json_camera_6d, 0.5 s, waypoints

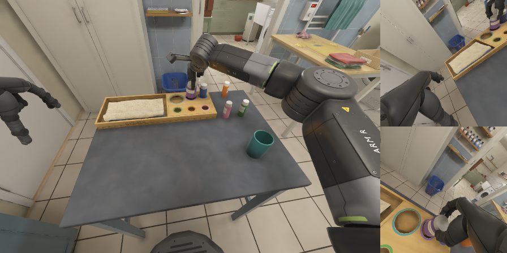R 10 -197 638, -3 59 81, -11 -81 58, 34, tips 16 21 124, 24 70 125, 7 70 126, -11 43 56, -22 42 51. L -359 -17 333, -3 67 74, 16 74 -66, 96, tips 15 12 123, 23 -105 124, 6 -106 126, -10 -40 66, -21 -39 60. Base. Head -9 37. Camera 448, 3 -67 -74
{"right": {"position": [0.010, -0.197, 0.638], "rotation": [-0.993, 0.070, -0.094, -0.112, -0.806, 0.581], "gripper": 0.034, "thumb": [0.016, 0.021, 0.124], "index": [0.024, 0.070, 0.125], "middle": [0.007, 0.070, 0.126], "ring": [-0.011, 0.043, 0.056], "little": [-0.022, 0.042, 0.051]}, "left": {"position": [-0.359, -0.017, 0.333], "rotation": [0.987, -0.095, 0.127, 0.155, 0.739, -0.656], "gripper": 0.096, "thumb": [0.015, 0.012, 0.123], "index": [0.023, -0.105, 0.124], "middle": [0.006, -0.106, 0.126], "ring": [-0.010, -0.040, 0.066], "little": [-0.021, -0.039, 0.060]}, "base": [0.000, 0.000, 0.000], "head": [-0.156, 0.654]}

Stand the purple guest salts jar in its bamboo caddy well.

{"right": {"position": [0.010, -0.190, 0.643], "rotation": [-0.993, 0.070, -0.093, -0.111, -0.806, 0.582], "gripper": 0.019, "thumb": [0.017, 0.038, 0.120], "index": [0.023, 0.062, 0.123], "middle": [0.006, 0.062, 0.123], "ring": [-0.011, 0.043, 0.056], "little": [-0.022, 0.042, 0.051]}, "left": {"position": [-0.359, -0.017, 0.332], "rotation": [0.987, -0.095, 0.127, 0.155, 0.739, -0.655], "gripper": 0.096, "thumb": [0.015, 0.012, 0.123], "index": [0.023, -0.106, 0.125], "middle": [0.006, -0.107, 0.126], "ring": [-0.010, -0.040, 0.066], "little": [-0.021, -0.039, 0.060]}, "base": [0.000, 0.000, 0.000], "head": [-0.155, 0.653]}
